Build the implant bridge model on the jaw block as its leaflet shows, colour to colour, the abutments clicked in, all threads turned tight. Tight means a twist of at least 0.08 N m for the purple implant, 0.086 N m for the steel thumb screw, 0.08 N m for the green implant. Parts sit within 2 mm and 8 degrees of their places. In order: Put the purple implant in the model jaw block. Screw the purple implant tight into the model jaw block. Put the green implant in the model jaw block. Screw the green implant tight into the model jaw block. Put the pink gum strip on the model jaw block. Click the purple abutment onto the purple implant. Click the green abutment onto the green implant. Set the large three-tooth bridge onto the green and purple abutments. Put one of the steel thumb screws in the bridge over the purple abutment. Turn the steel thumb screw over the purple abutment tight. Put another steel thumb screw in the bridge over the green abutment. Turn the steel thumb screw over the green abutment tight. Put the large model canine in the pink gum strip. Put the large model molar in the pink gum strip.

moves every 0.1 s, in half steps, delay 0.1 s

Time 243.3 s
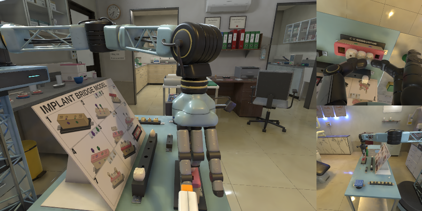C517 R521566345500600500497500400008t500483658i530611668m500514660r470609670e445483432

R498504501500572500500
R497504500500572500500e498502504
R497504500500572500500
R498504501500572500500
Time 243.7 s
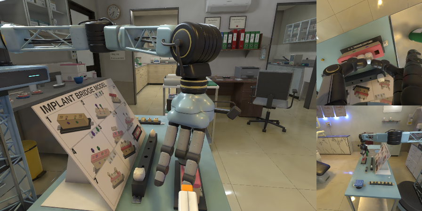C517 R520565345500600500445500417008t500482658i530611668m500514660r470609670e445484432

R498504501500574500500
R498504501500574500500e498514507
R498504501500572500500
R498504501500572500500e498512507
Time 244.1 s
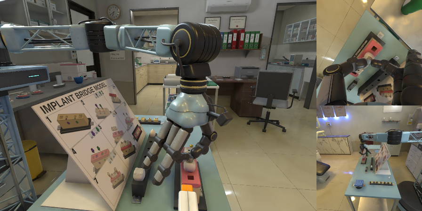C517 R520565345500600500409500458008t500482658i530611668m500513660r470609670e445484433

R498504501500572500500
R498504501500572500500
R498504501500572500500e500506503
R498504501500548500500
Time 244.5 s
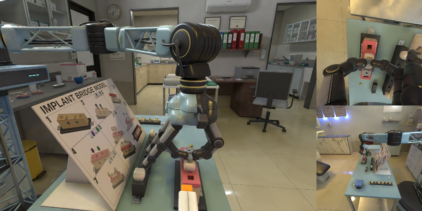C517 R520565346500600500401500511008t500482658i530611668m500513660r470609670e445485433

R498504501500518500500
hold
hold
Rt500502499m500497499r500502499
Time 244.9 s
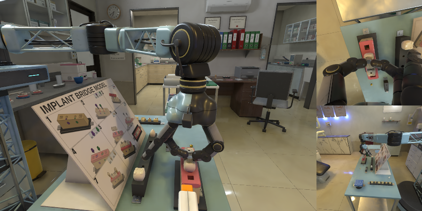C517 R520565346500600500406500533008t500482658i530611668m500513660r470609670e445486434

R497502500500496500500t500501500m500499500r500501500
R497502500500492500500t500499500m500501500
R500502500500488500500
R500502500501482502500t500499500m500502500
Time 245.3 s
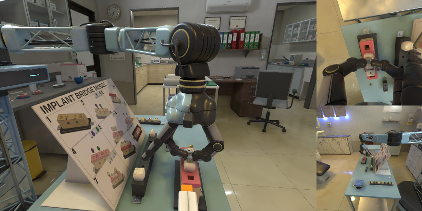C517 R520565346500600500405500530009t500481658i530611668m500514660r470609669e445485434

R499502498501472502500t500498500m500502500
R499500498500452500500t500496500m500504500e500500500
R500500500500434500500t500495500
R500500500500428500500t500497500
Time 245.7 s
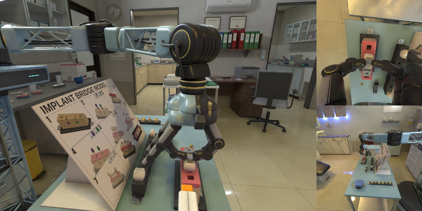C517 R520566346500600500400500502015t500479658i530611668m500517660r470609670e445485433

R500498497500426500500t500499500i500506496m500502500r500507495e498500501
R499498498500426500500t500502500i500507495r500511491
R500500500500426500500i500507495r500510492
R502498499500426500500i500507494r500509492
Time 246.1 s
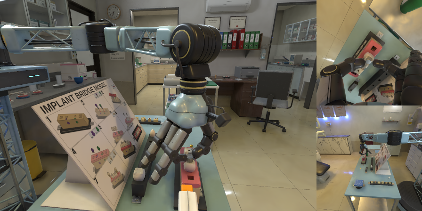C517 R520566346500600500414500449018t500477658i530616664m500519660r470614666e445485433

R502500499500428500500i500506495r500509492e500510500
R500500500500428500500i500506495
R501502502500426500500r500507494e498506504
R500498500500426500500i500502498r500507494
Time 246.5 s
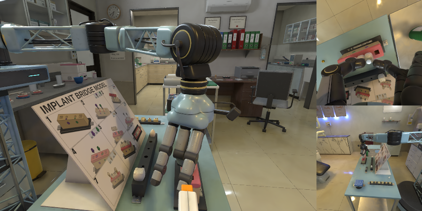C517 R520566345500600500454500411017t500479658i530623658m500519660r470618663e445484433

R500500500500426500500r500503497
R502500499500426500500r500505496e500496497
R500500500500428500500i500502498
R500500500500428500500i500503497
